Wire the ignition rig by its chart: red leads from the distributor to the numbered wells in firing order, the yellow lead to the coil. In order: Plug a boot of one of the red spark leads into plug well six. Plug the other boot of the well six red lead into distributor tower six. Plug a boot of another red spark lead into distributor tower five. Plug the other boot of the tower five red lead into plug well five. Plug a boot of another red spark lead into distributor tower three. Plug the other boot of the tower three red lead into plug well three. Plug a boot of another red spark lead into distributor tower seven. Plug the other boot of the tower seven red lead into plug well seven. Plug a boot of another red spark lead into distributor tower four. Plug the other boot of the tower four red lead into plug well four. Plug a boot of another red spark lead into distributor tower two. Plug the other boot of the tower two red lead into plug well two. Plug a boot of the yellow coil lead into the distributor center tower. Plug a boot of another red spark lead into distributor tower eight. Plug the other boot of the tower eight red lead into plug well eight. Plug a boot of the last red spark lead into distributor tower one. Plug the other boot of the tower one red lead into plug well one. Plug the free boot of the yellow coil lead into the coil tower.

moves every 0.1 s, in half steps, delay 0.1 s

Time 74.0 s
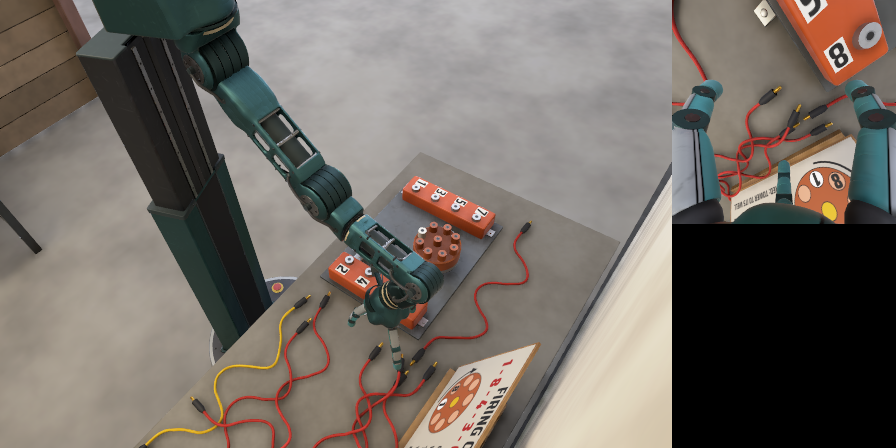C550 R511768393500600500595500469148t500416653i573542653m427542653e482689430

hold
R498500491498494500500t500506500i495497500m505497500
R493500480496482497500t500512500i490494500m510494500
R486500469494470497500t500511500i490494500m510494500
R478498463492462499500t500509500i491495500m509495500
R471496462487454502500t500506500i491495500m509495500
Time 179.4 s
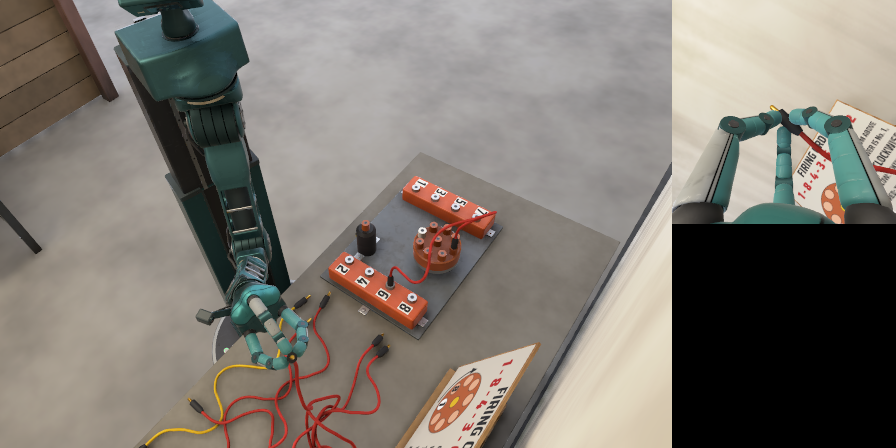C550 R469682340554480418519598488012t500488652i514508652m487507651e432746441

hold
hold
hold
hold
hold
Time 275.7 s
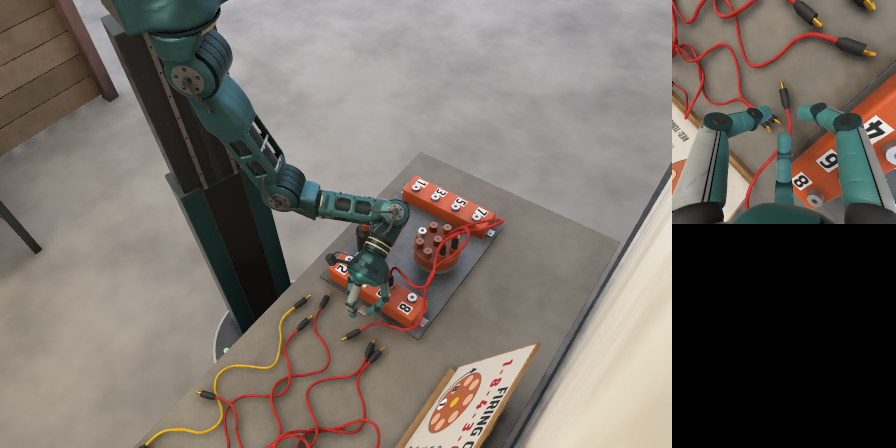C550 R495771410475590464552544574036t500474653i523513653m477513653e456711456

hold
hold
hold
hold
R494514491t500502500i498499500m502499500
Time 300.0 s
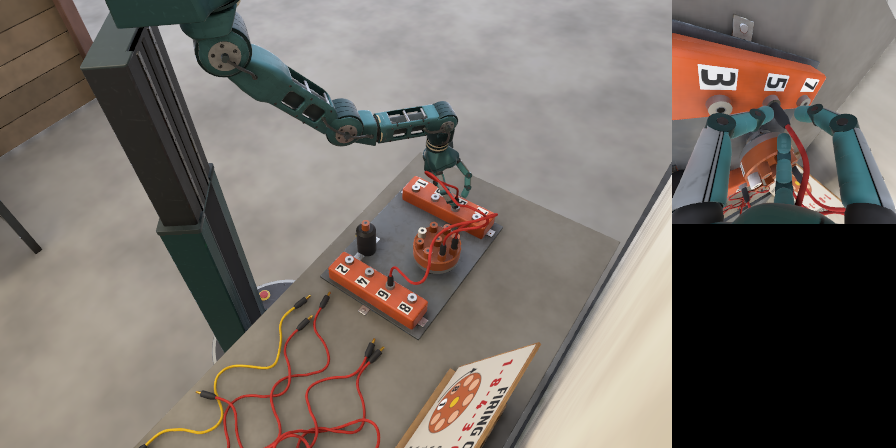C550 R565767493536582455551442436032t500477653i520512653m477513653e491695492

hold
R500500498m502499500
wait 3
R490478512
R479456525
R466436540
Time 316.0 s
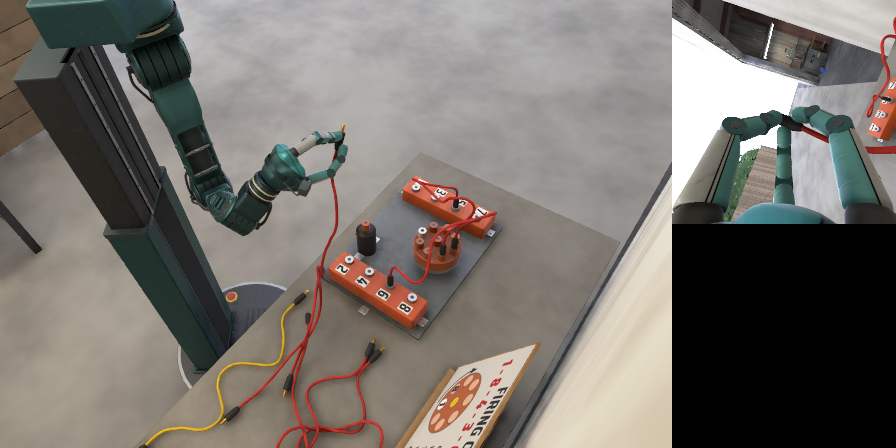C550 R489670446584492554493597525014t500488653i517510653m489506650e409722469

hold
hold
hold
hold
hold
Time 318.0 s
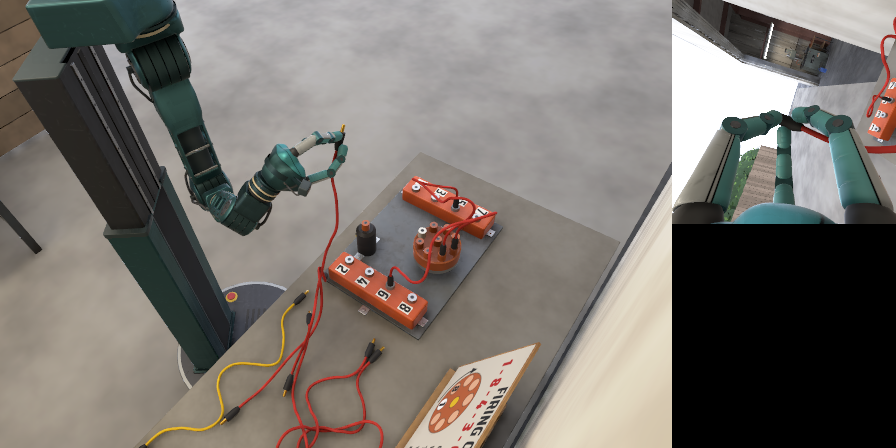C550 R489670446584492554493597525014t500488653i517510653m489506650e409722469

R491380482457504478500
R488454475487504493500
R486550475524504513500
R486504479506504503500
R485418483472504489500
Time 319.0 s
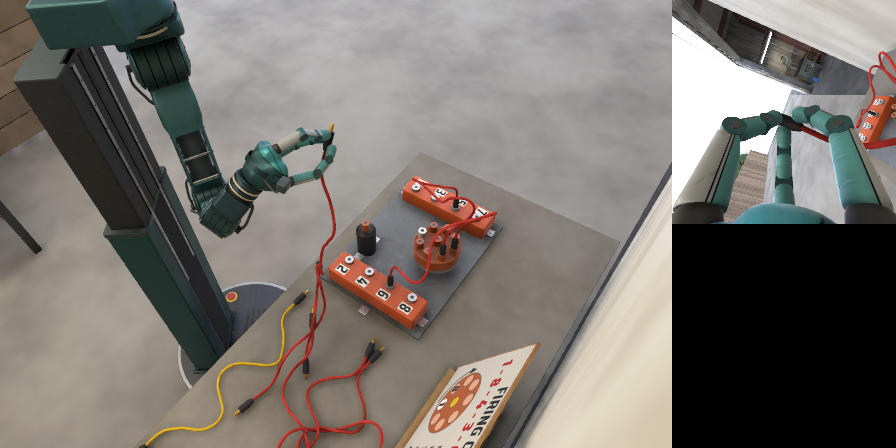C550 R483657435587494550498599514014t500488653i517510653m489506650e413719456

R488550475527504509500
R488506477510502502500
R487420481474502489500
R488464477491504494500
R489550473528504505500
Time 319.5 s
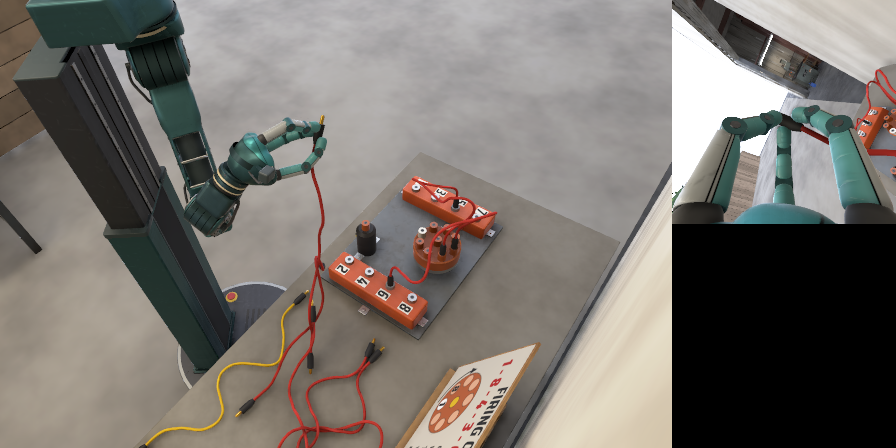C550 R480647430588495548502600506013t500488653i517510653m489506650e415716446

R488508475510504500500m516491489
R487420481476504489500t500501499
R488464479493504495500
R488550475528504505500m517490488
R488508475510504500500t500501499
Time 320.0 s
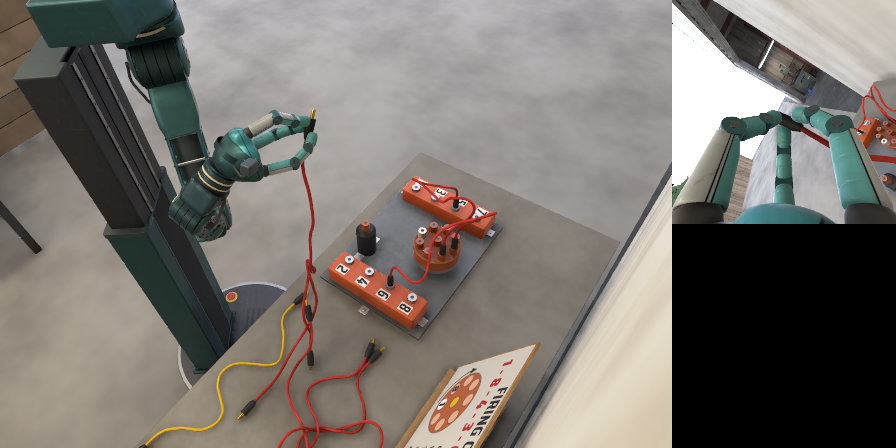C550 R477644423589492544505600507013t500488652i517510653m489506649e414714442

R488420479478504490500
R488464479493504495500
R486552475528504501500
R486508475513504496500
R487420481479504490500
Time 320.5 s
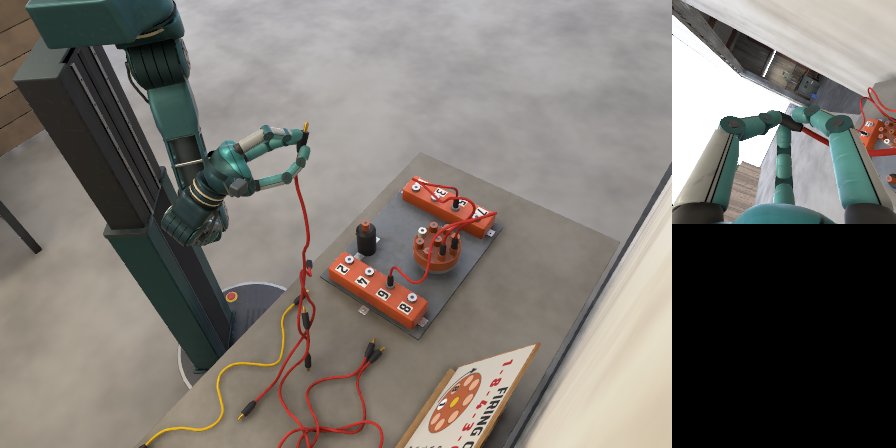C550 R474645416591487540506598517013t500488652i517510653m489506649e411715443

R490464480495504495500
R488552475528504501500
R486508475513504498500
R487420481481504492500
R488464479494504497500
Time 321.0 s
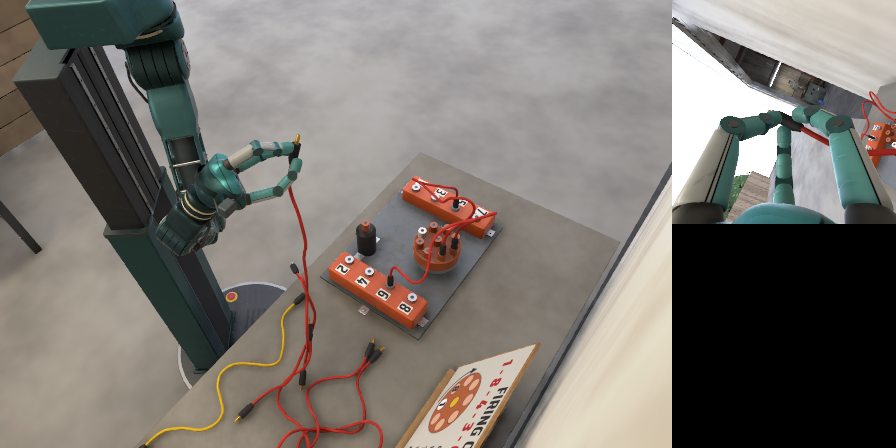C550 R470641410591482536511597520013t500488652i517510653m490506649e411713440

R487550473526506501500
R486506475513506498500
R489420482483504495500
R489464482496504497500
R486552475524506500500
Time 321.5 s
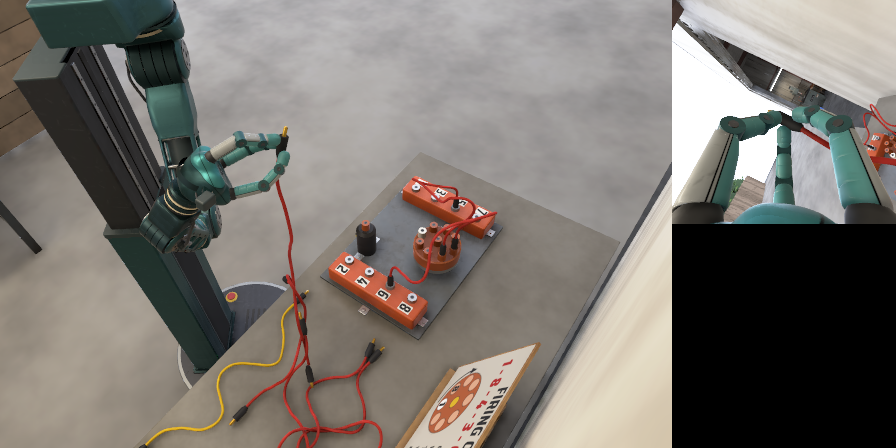C550 R467631404592481533515598516013t500488652i517510653m490506649e410709431

R486508475511506498500
R488418479483506495500
R490462480496504497500
R488564477528504501500
R492578486531504500500
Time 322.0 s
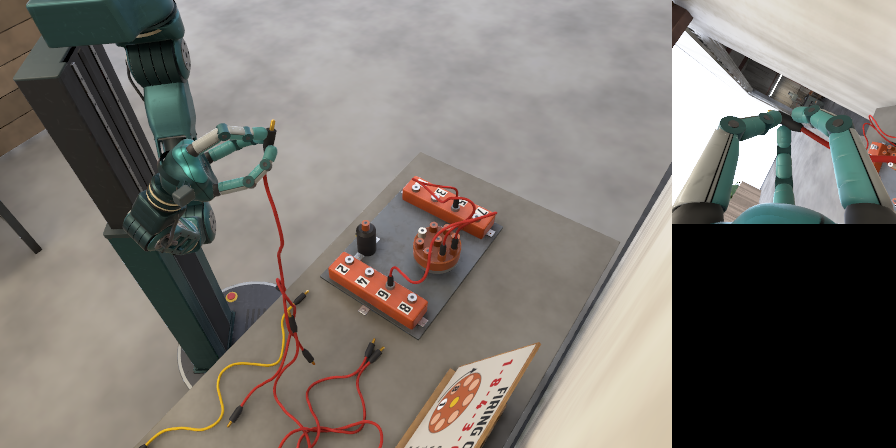C550 R464627398593478528517597518013t500488652i517510653m490506649e409707428

R498532502
hold
hold
hold
hold
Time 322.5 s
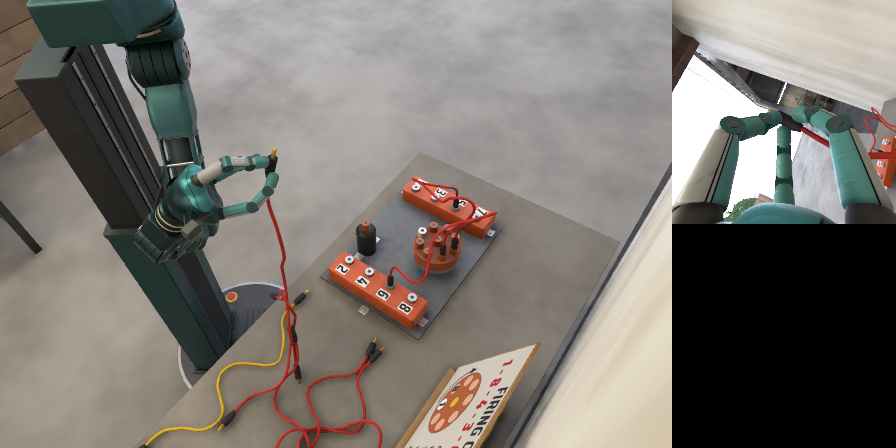C550 R463637396594474523518593531013t500488652i517510653m490506649e407712437

R500498498
R500498500
hold
R500500500
hold
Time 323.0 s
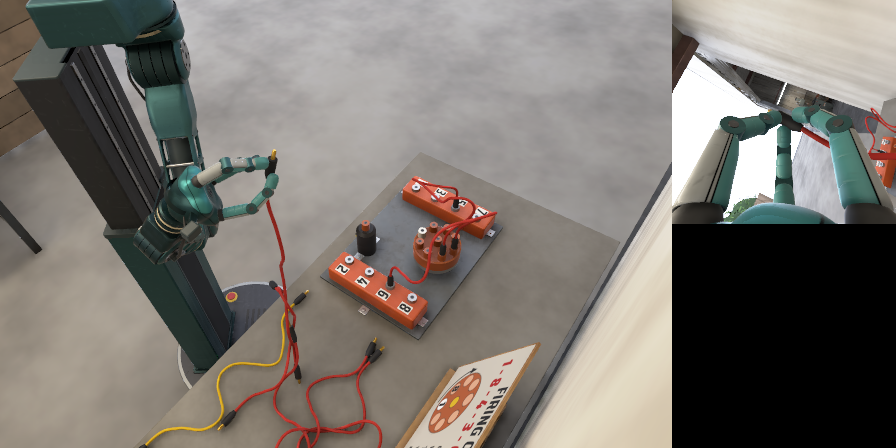C550 R463637396594474524518594531013t500488652i517510653m490506649e407712437

hold
hold
hold
hold
hold
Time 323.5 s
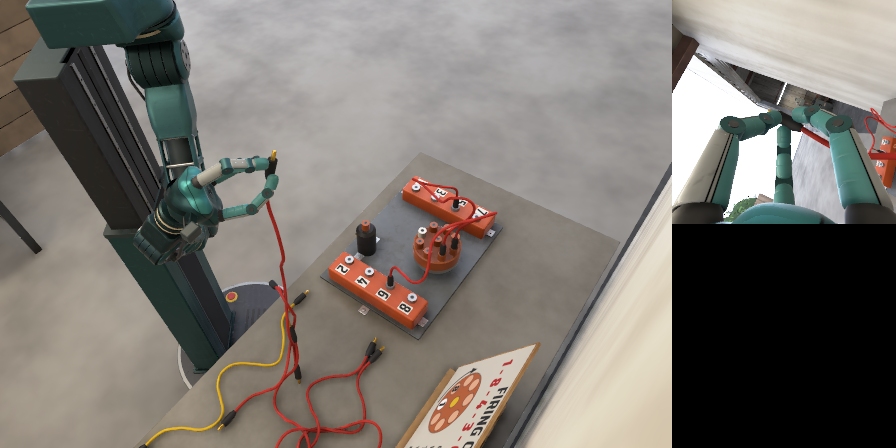C550 R463637396594474523518593531013t500488652i517510653m490506649e407712437

hold
hold
hold
hold
hold
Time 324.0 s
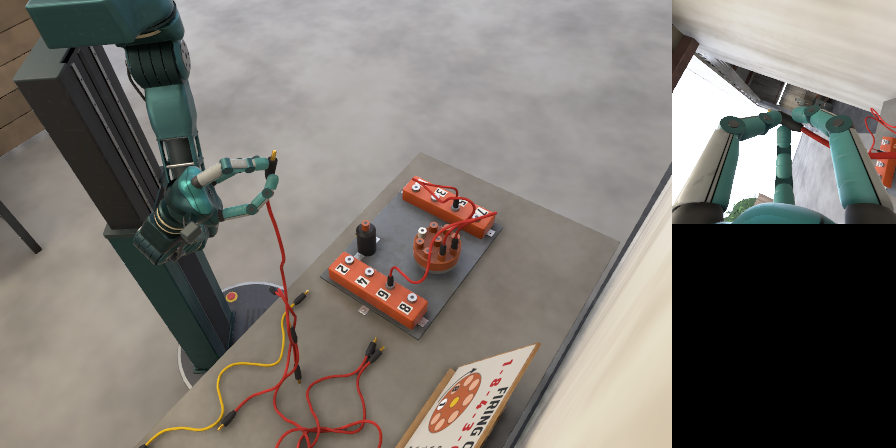C550 R463637396594474523518593531013t500488652i517510653m490506649e407712437

hold
hold
hold
hold
hold
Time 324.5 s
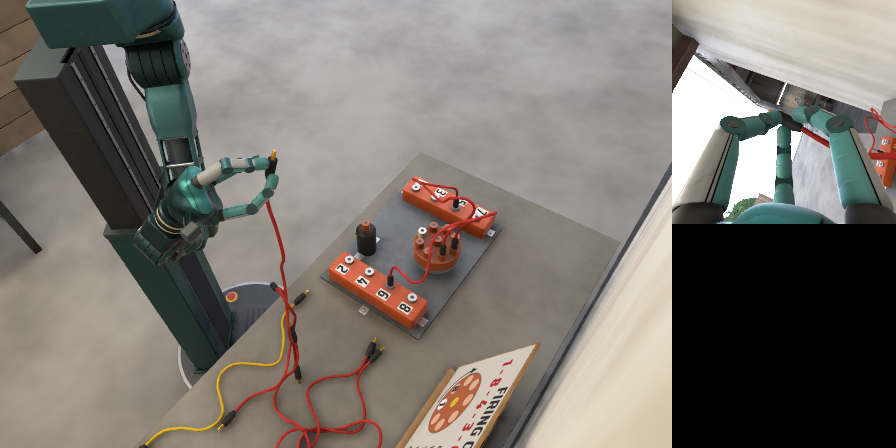C550 R463637396594474523518593531013t500488652i517510653m490506649e407712437

hold
hold
hold
hold
hold
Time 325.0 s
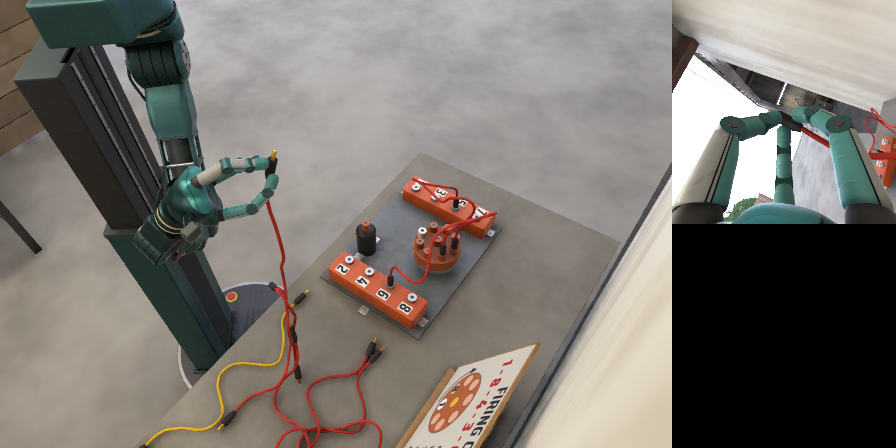C550 R463637396594474523518593531013t500488652i517510653m490506649e407712437

hold
hold
hold
hold
hold
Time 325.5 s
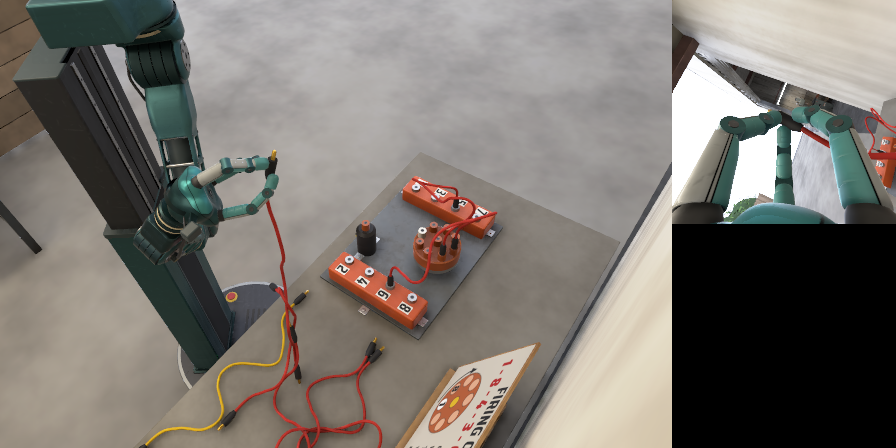C550 R463637396594474523518593531013t500488652i517510653m490506649e407712437

R494468466500492500500
R493450448500484500500
R504506513500482502500
R515570580500482500500
R507516530500482500500
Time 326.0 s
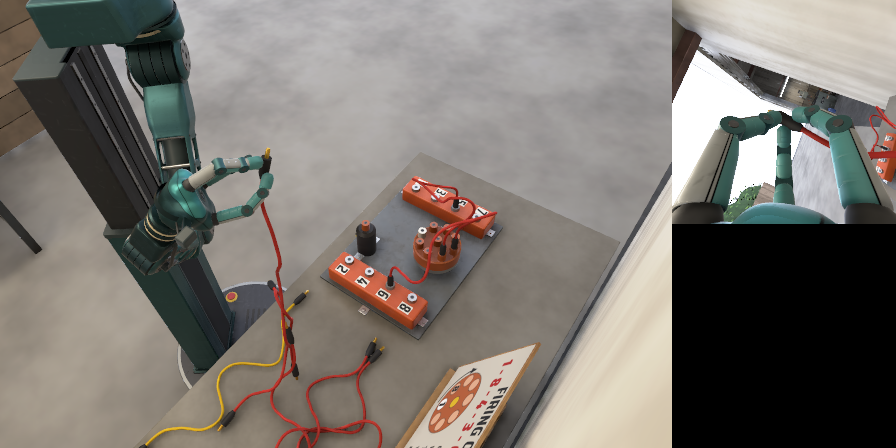C550 R463634392591475532515594532013t500488652i517510653m490506649e408708430

R493430442500482500500
R495464471500482500500
R508554552500482500500
R505526525500482500500
R495434442500482500500
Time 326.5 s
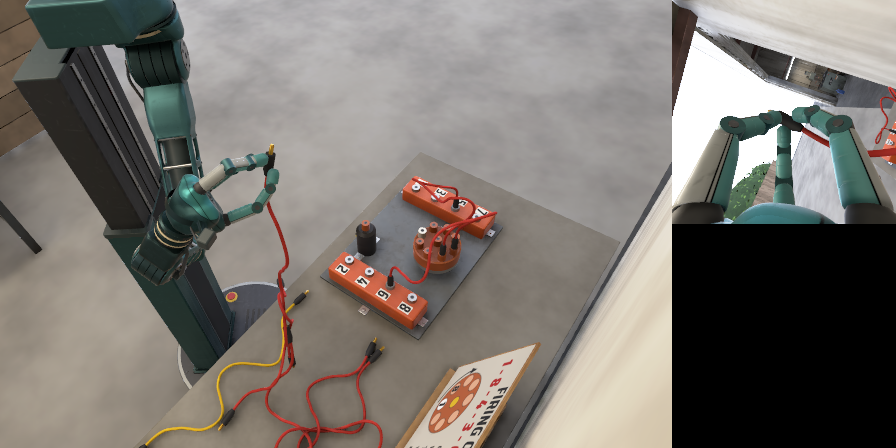C550 R463637397585474546509593534013t500488652i517510653m490506649e410707430

R498456469498482500500
R511548559500482500500
R509534536502484500500
R494440444500484500500
R493444450498482500500
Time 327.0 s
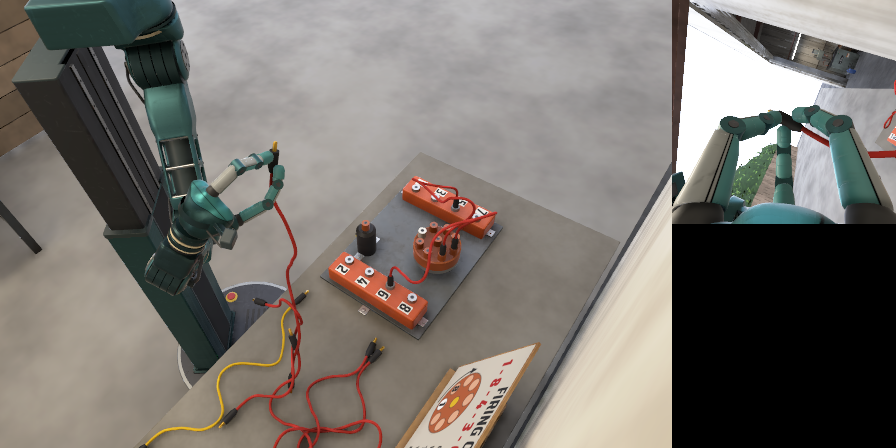C550 R464636398576474559504593536013t500488652i517510653m490506649e412704425

R508538546500482500500
R512550555502484500500
R499464475500484500500
R490424433498484502500
R503500507498484502500
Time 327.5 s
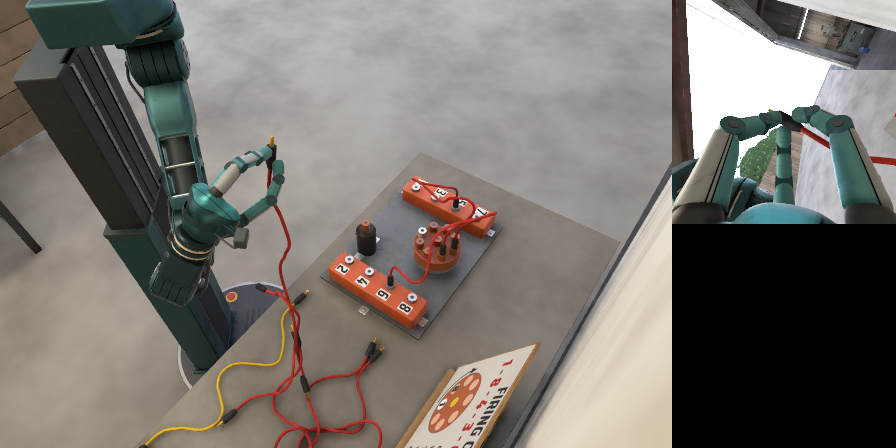C550 R464631395566474570499593536013t500488652i517510653m490506649e415696417

R512562567500484500500
R507514520502484500500
R493430438500484500500
R495444450498484500500
R510538545500484500500
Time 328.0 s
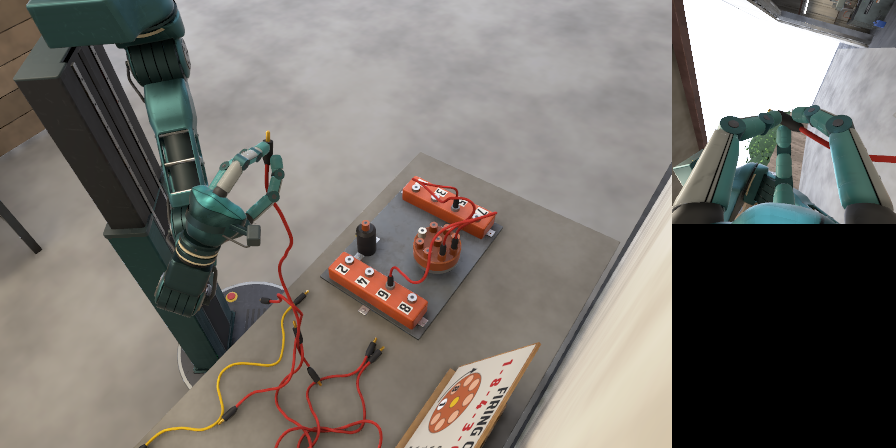C550 R464627393555475580493593535013t500488652i517510653m490506649e418687410

R515566574502484500500
R507504520500482500500
R497458473498486500500
R495470471
R495494485500498500500
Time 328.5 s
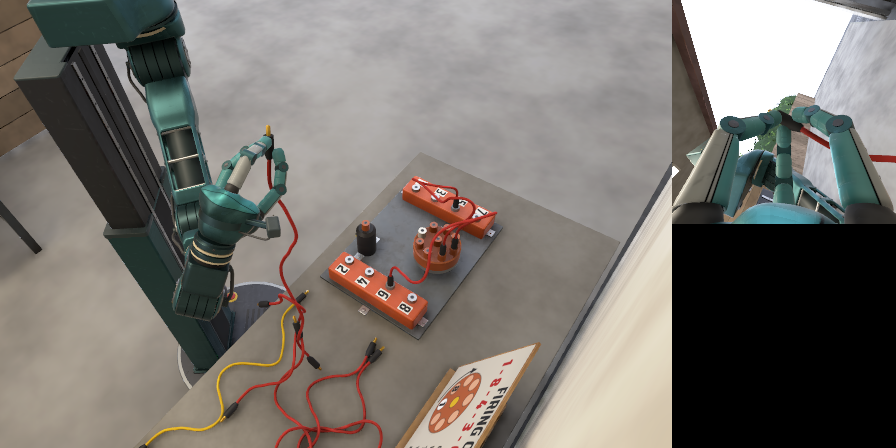C550 R465628397543475587488594533013t500488652i517510653m490506649e422686410

hold
hold
hold
hold
hold
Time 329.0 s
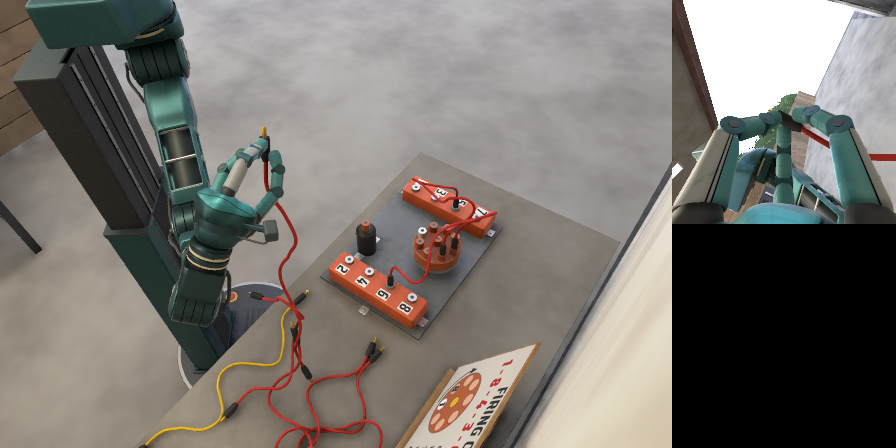C550 R464627395542475587488594533013t500488652i517510653m490506649e422684409

hold
hold
hold
hold
hold
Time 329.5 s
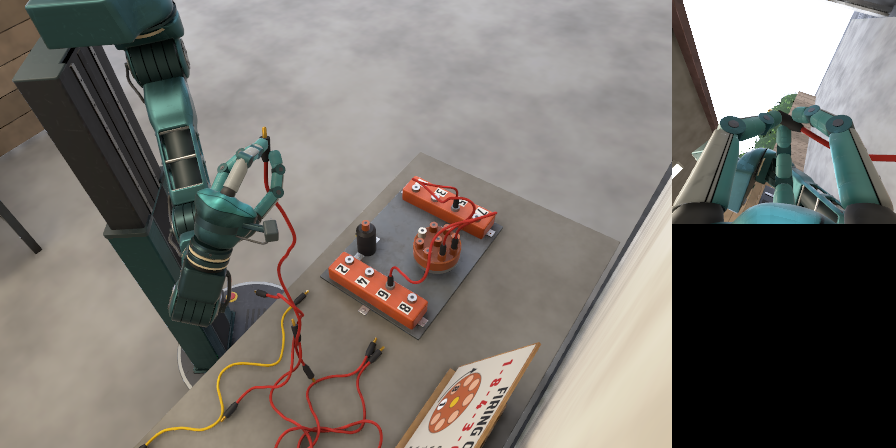C550 R464627394542475587488594533013t500488652i517510653m490506649e422684409

hold
hold
hold
hold
hold
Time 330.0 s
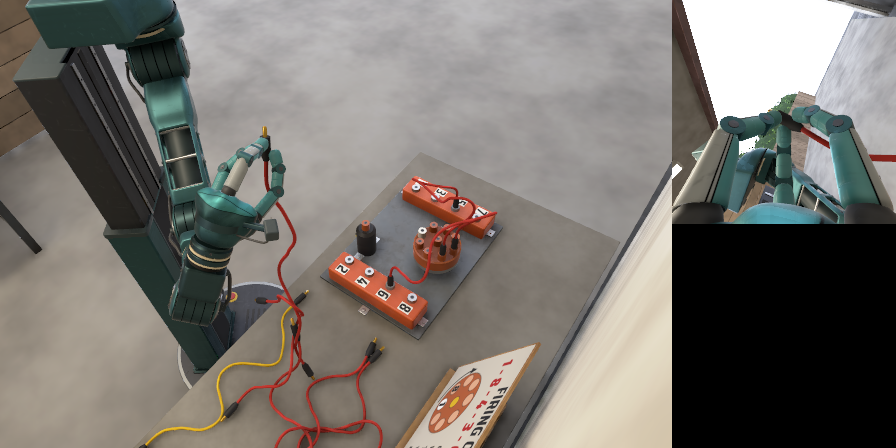C550 R464627395542475587488594533013t500488652i517510653m490506649e422684409

hold
hold
hold
hold
hold
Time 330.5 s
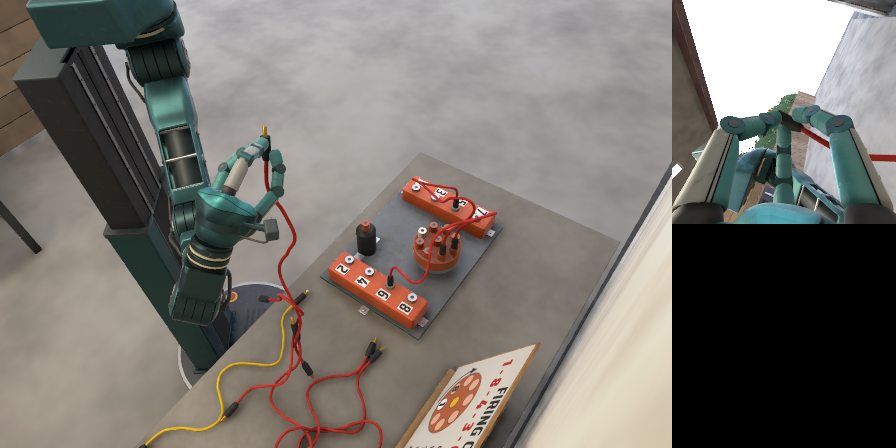C550 R464627395542475587488594533013t500488652i517510653m490506649e422684409

hold
hold
hold
hold
hold
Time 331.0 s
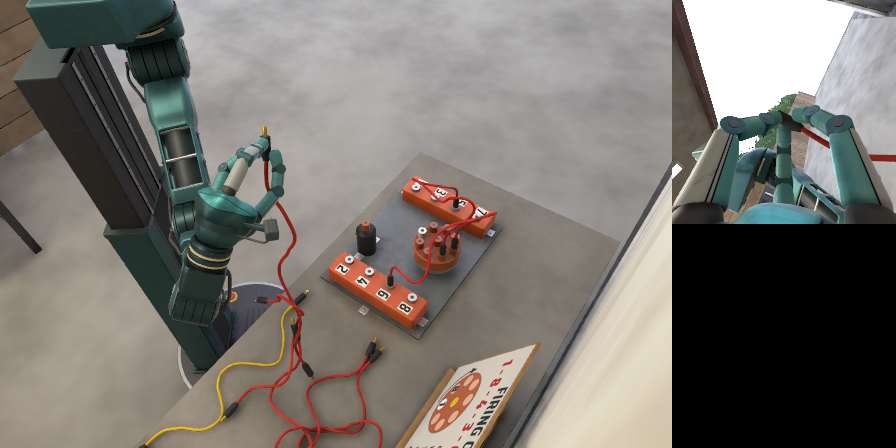C550 R464627395542475587488594533013t500488652i517510653m490506649e422684409

hold
hold
hold
hold
hold
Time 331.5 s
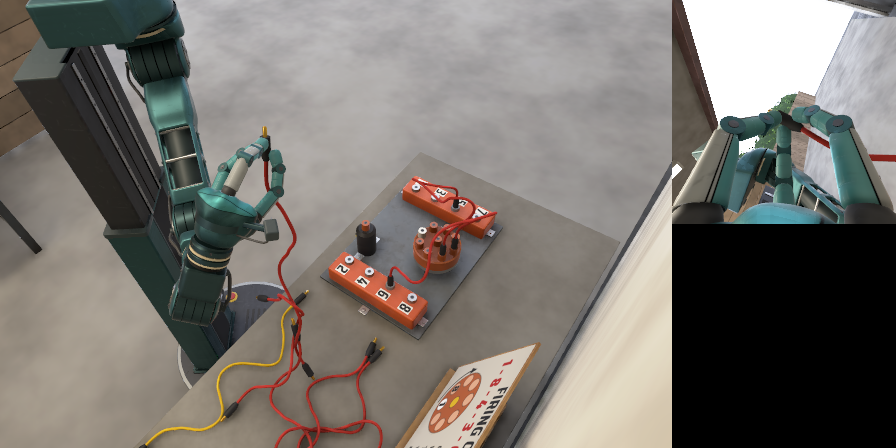C550 R464627395542475587488594533013t500488652i517510653m490506649e422684409

hold
hold
R502434498
R503398496
R505530495
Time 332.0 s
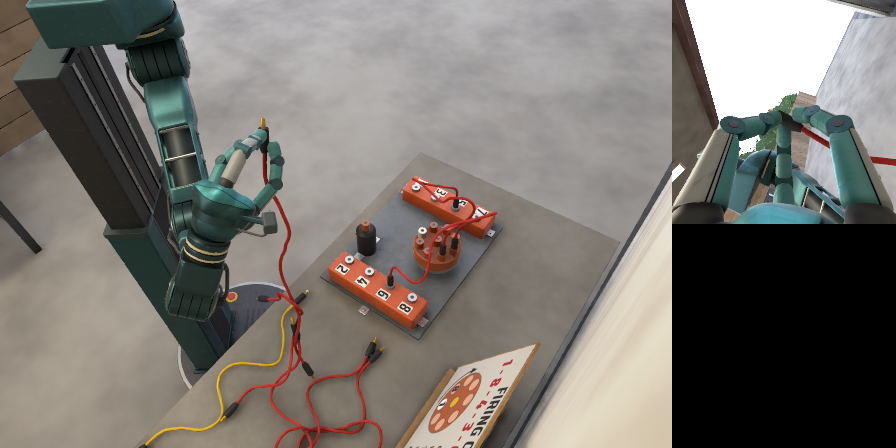C550 R465619394542475587488594533013t500488652i517510653m490506649e422682408

R505668493
R505548493
R503364496
R502454498
R500632498
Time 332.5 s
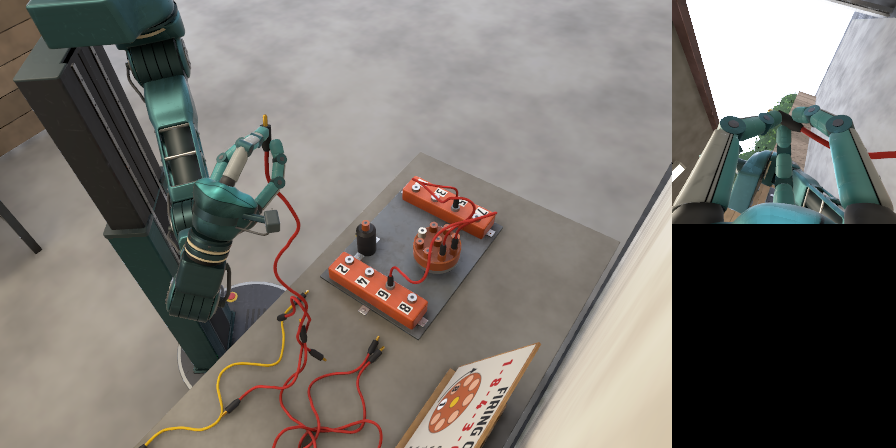C550 R466617393542476588488594532013t500488652i517510653m490506649e423679406

R503542494
R505364495
R505454497
R501632496
R501542492
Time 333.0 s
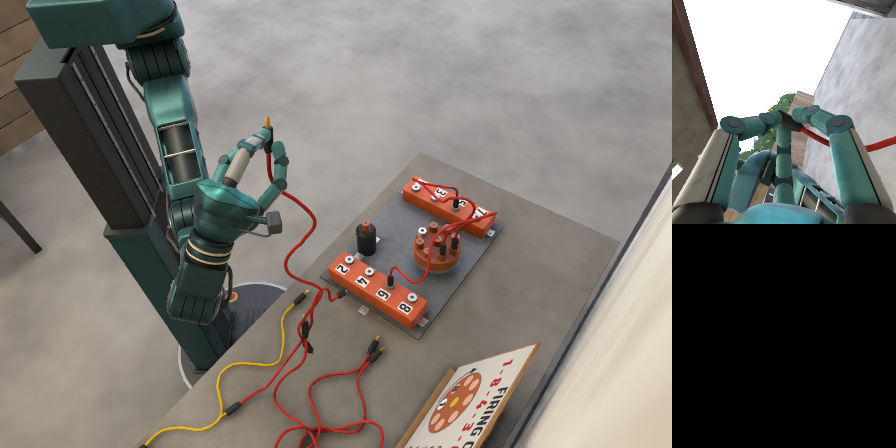C550 R467627391542475587487594532013t500488652i517510653m490506649e424677405

R503366494
R505456497
R503632496
R503542494
R505364495
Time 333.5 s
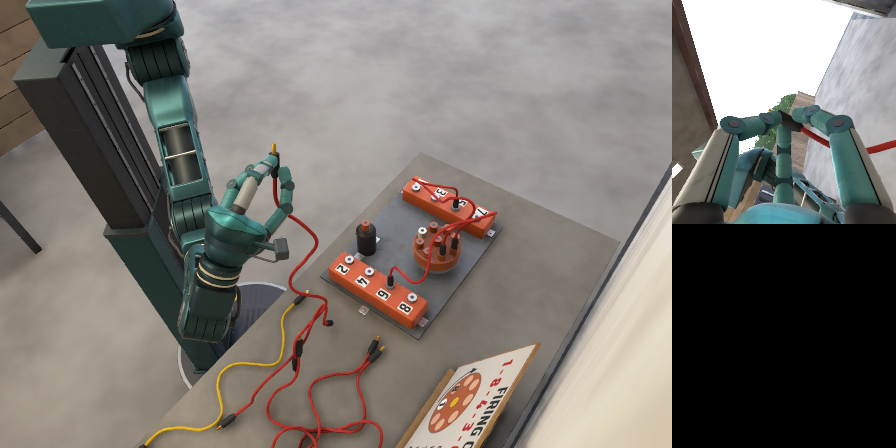C550 R467635389542474587488593534013t500488652i517510653m490506649e424680406

R505454497
R503642496
R503610494
R503458496
R502416498
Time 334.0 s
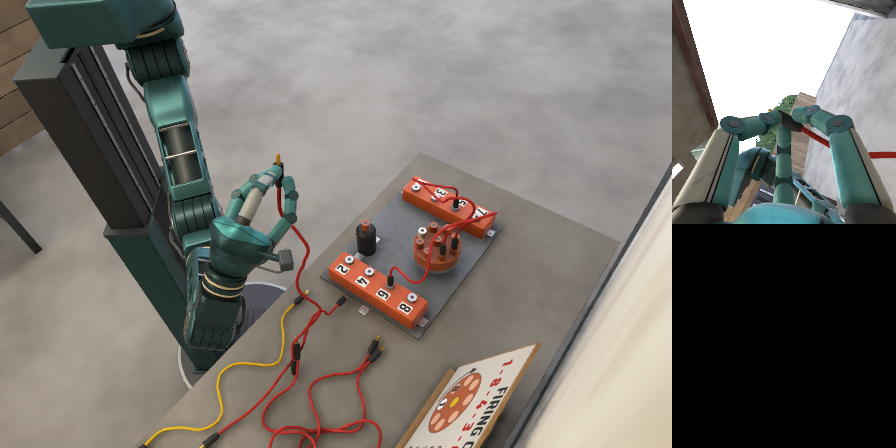C550 R468633388542474587488593534013t500488652i517510653m490506649e424679406

hold
R498494502
hold
hold
hold
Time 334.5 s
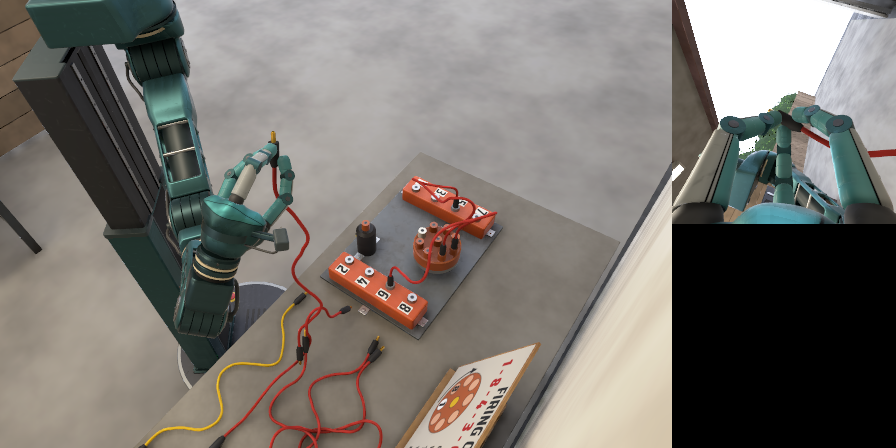C550 R468625388542475587488594533013t500488652i517510653m490506649e425675404

hold
R500500502
hold
hold
hold
